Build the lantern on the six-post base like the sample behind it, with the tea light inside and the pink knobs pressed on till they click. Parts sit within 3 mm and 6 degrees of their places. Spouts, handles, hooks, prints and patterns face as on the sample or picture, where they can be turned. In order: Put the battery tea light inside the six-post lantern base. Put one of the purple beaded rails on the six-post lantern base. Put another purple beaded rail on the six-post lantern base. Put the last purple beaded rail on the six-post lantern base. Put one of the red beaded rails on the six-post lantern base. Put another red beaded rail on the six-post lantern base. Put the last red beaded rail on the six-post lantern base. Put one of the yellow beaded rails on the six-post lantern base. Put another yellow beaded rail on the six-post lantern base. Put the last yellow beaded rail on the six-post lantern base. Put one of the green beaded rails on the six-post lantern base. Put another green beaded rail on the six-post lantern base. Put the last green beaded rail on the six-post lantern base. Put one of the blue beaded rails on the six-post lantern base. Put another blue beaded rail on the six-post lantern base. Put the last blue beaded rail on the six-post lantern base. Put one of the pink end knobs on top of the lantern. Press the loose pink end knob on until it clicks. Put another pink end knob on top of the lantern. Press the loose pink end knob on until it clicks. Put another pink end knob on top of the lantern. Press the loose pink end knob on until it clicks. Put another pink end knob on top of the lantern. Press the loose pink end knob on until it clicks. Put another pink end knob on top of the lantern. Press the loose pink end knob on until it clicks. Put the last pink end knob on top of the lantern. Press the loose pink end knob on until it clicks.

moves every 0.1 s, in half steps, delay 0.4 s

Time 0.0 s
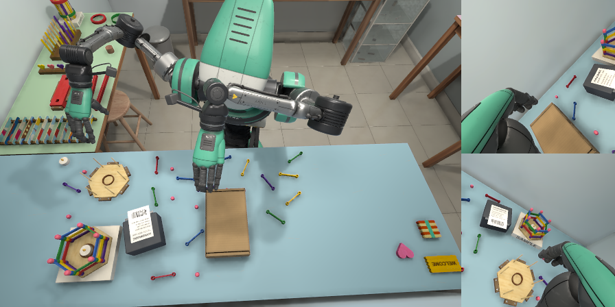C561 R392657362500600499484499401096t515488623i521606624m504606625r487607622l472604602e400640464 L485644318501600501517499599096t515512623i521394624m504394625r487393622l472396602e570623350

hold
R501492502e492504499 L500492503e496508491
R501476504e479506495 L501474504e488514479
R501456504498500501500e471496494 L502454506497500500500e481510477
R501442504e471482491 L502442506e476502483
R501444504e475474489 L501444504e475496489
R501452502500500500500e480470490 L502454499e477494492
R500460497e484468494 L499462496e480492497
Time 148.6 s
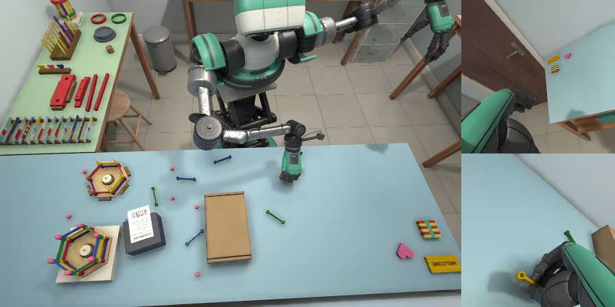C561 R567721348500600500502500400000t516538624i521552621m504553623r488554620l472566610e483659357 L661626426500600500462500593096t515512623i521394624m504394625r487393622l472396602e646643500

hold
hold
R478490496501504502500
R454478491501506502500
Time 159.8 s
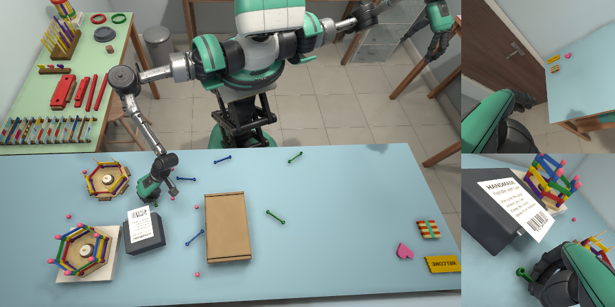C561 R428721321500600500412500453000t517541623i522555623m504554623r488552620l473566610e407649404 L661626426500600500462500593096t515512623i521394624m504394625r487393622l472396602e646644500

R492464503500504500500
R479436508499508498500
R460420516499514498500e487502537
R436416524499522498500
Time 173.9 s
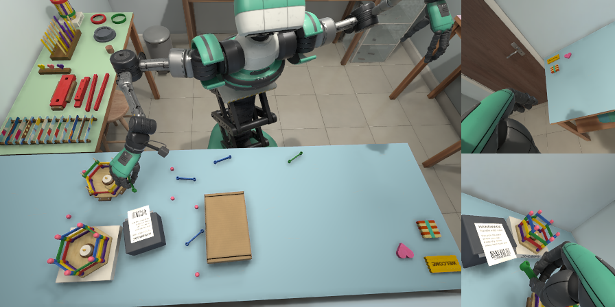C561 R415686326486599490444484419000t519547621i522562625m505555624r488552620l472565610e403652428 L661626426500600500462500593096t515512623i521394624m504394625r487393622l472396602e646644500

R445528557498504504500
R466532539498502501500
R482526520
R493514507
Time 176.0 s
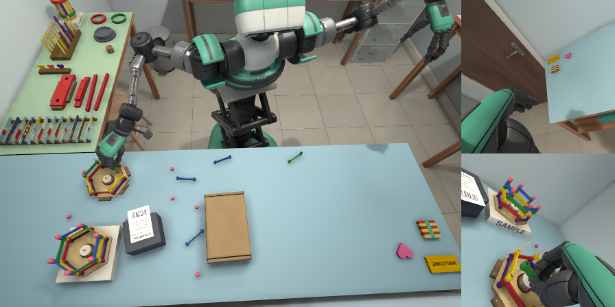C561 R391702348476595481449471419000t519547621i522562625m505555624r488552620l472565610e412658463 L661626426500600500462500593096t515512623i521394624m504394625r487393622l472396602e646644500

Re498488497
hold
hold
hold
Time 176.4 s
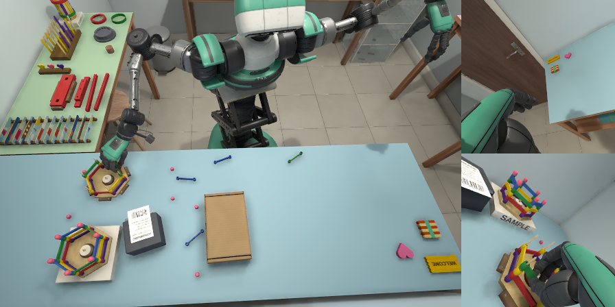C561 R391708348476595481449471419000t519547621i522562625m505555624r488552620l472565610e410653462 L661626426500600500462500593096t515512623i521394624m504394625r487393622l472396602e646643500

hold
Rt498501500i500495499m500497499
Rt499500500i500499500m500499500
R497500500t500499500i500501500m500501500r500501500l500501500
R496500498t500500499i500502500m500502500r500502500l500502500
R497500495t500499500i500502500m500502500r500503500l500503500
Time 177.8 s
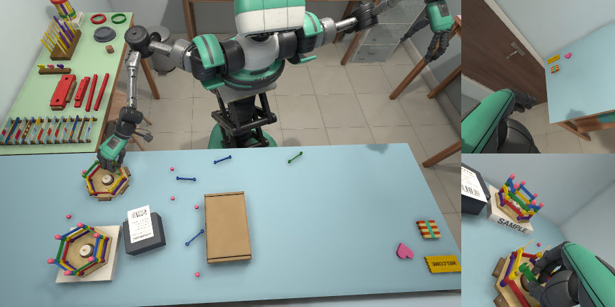C561 R390703347476595481449471419006t519541622i522566625m505560624r488557620l472568610e410650461 L661626426500600500462500593096t515512623i521394624m504394625r487393622l472396602e646644500

R592488436503480498500t498491503i499500500m499502501r500505501l500498500e476506436
R601492438505478497500t498493502m499502501r500503501e477506428
R605498444505476497500
R609498449504476495500
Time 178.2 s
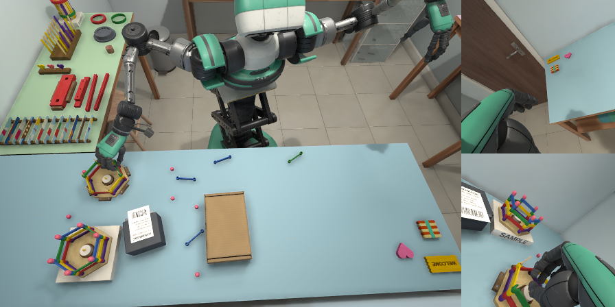C561 R397694343478595480454472416006t518540622i522563625m505560624r488559620l472567610e409645459 L661626426500600500462500593096t515512623i521394624m504394625r487393622l472396602e646644500

R611500452502476496500t499499500
R611500459503478498500
R612502464505478497500
R615504469505478497500
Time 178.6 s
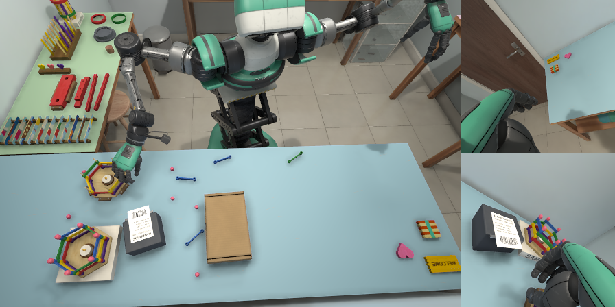C561 R417693330483597480467475409016t516532624i521563625m504563625r488563621l472565610e405646445 L661626426500600500462500593096t515512623i521394624m504394625r487393622l472396602e646644500

R616504473505478497500
R619504481503478498500
R618504486503478498500
R620506492503476498500
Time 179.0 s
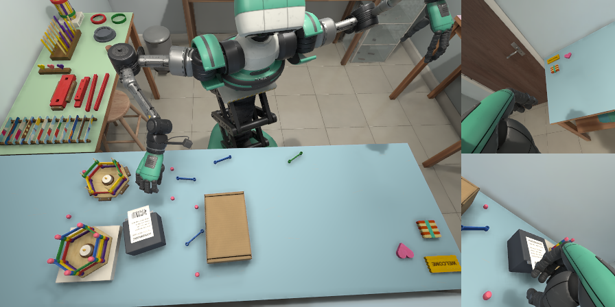C561 R440693322489597481481479404016t515531624i521563625m504563625r488563621l472565610e403646429 L661626426500600500462500593096t515512623i521394624m504394625r487393622l472396602e646644500

R618506496506478498500
R618508504506478498500
R618506506506478498500
R618508514503478498500
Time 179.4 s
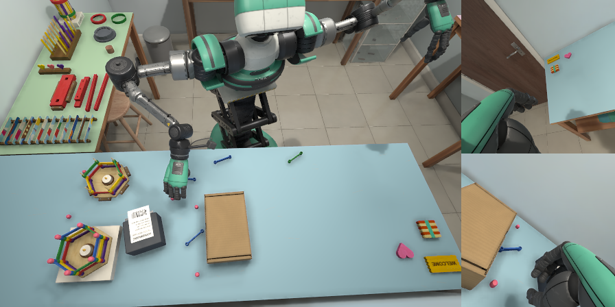C561 R464694318493598482496482402016t515531624i521563625m504563625r488563621l472565610e405647412 L661626426500600500462500593096t515512623i521394624m504394625r487393622l472396602e646644500

R619508518503478498500e548504423
R616510525504478499500
R614508529504478499500
R612512536506478498500
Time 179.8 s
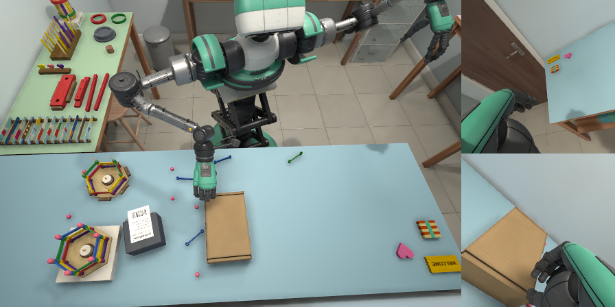C561 R489696319496599485511486402016t515531624i521563625m504563625r488563621l472565610e411649395 L661626426500600500462500593096t515512623i521394624m504394625r487393622l472396602e646644500

R612510540506478498500
R610512544504478499500
R609512549504478499500e576504445
R606514555506478501500e578502451
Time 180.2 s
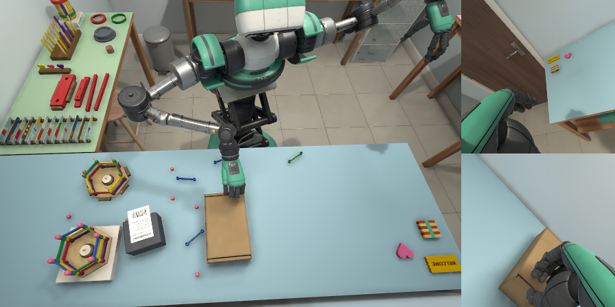C561 R512698324499599488526489404016t515531624i521563625m504563625r488563621l472565610e422650380 L661626426500600500462500593096t515512623i521394624m504394625r487393622l472396602e646644500

R602514560506478501500e580506457
R598516565504478499500e582510463
R596518569504478499500
R591518572506478501500
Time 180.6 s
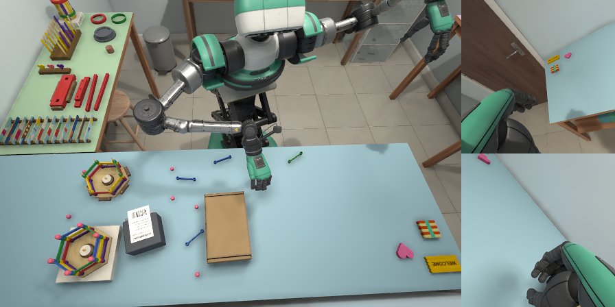C561 R534700333501600491540492409016t515531624i521563625m504563625r488563621l472565610e436652368 L661626426500600500462500593096t515512623i521394624m504394625r487393622l472396602e646644500

R589520576506478501500
R584526583506478501500e586514485
R578528582504480499500e583514492
R565532574503482500500e572516497
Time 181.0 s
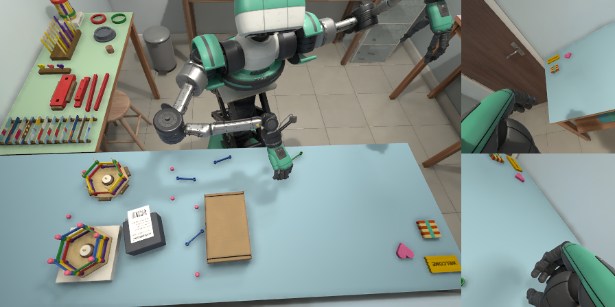C561 R554704347501600495554495416016t515531624i521563625m504563625r488563621l472565610e453654360 L661626426500600500462500593096t515512623i521394624m504394625r487393622l472396602e646644500

R552534561503486500500e560520501
R530532542503490500500
R516526523502494499500
hold
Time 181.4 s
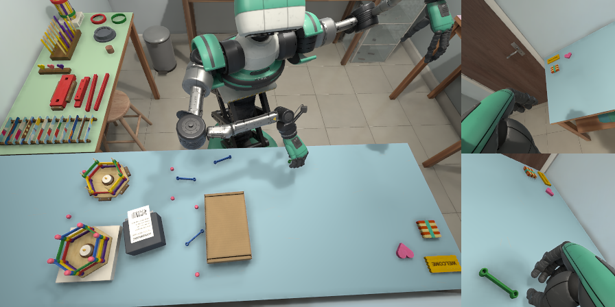C561 R571709363500600499565499424016t515531624i521563625m504563625r488563621l472565610e470657357 L661626426500600500462500593096t515512623i521394624m504394625r487393622l472396602e646644500

R500506503
hold
hold
R500508500
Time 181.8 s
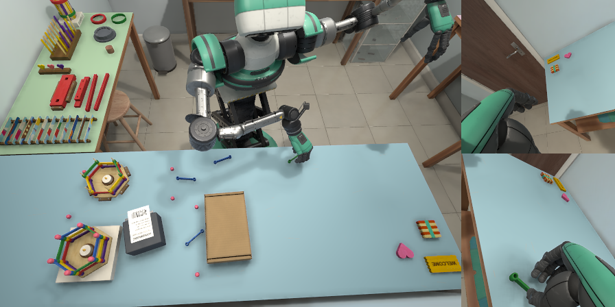C561 R577715371500600500570500429016t515531624i521563625m504563625r488563621l472565610e479660357 L661626426500600500462500593096t515512623i521394624m504394625r487393622l472396602e646644500

R500516500
R498524501
R498524501
R500518500
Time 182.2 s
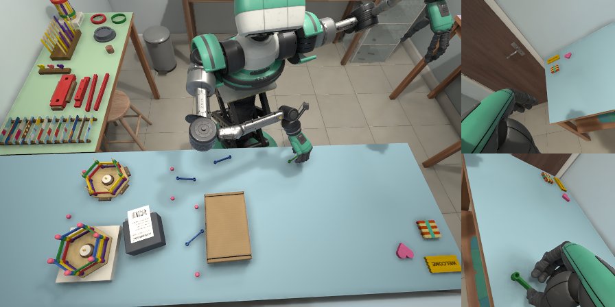C561 R577716371500600500570500429016t515531624i521563625m504563625r488563621l472565610e479661357 L661626426500600500462500593096t515512623i521394624m504394625r487393622l472396602e646644500

R500510500
hold
R498502501
R500500500
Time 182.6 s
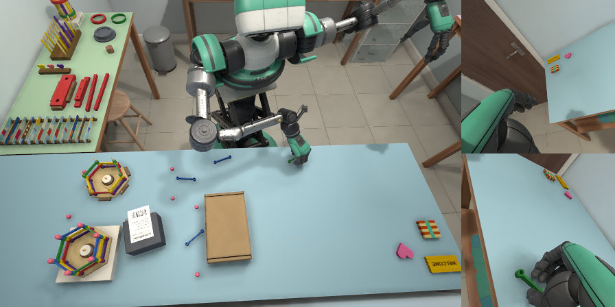C561 R577720371500600500570500429016t515531624i521563625m504563625r488563621l472565610e479663358 L661626426500600500462500593096t515512623i521394624m504394625r487393622l472396602e646644500

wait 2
Rt502513498i500491497m500493498r499495500
hold
Rt502513498i500491497m500493498r500494500
Rt501512497i500491496m500493498r501494499
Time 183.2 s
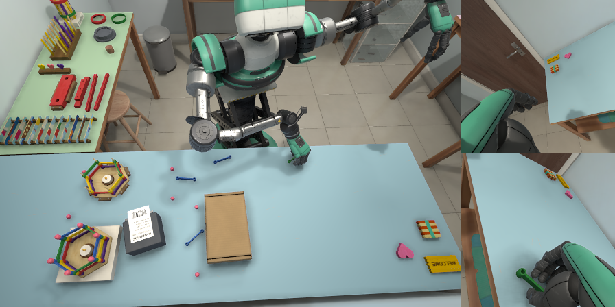C561 R577721371500600500570500429016t515531624i521563625m504563625r488563621l472565610e479664358 L661626426500600500462500593096t515512623i521394624m504394625r487393622l472396602e646644500

Rt501515495r501494499
Rt501518493m501493498
Rt501520491m501493497r500498499
Rt501521490m501492496r500497498
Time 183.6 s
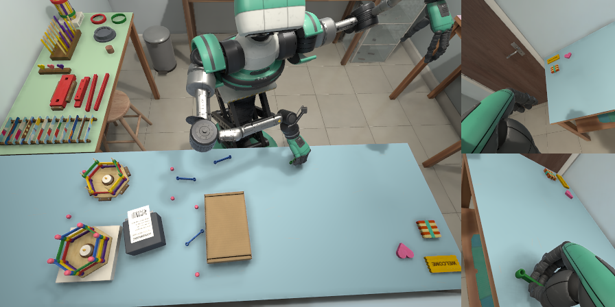C561 R577721371500600500570500429000t517541623i521556623m504556624r487557621l472565610e479664358 L661626426500600500462500593096t515512623i521394624m504394625r487393622l472396602e646644500

Rt501522489m501491495
Rt500522489i500492497r500497498
hold
hold
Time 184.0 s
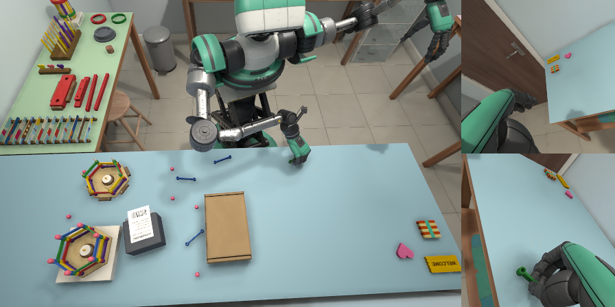C561 R577721371500600500570500429000t517542623i522557623m504554624r488553620l472565610e479664358 L661626426500600500462500593096t515512623i521394624m504394625r487393622l472396602e646644500

R491484494
R478468484500502500500
R454456464500504500500e445470495
R433454447500506500500e420466498
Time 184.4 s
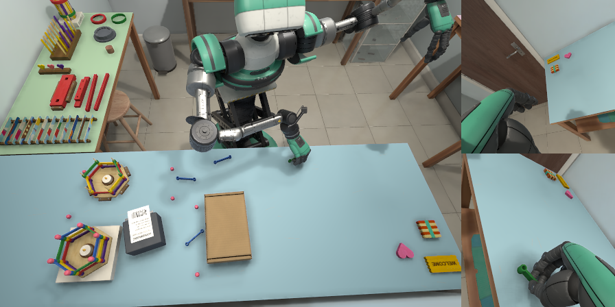C561 R577721371500600500570500429000t518544623i522558624m505554624r488551619l472565610e479664358 L661626426500600500462500593096t515512623i521394624m504394625r487393622l472396602e646644500

R416456437500508500500e401468507
R409464435500510500500e396474516
R405468436500510500500e394476524
R403472437500508500500e396480533
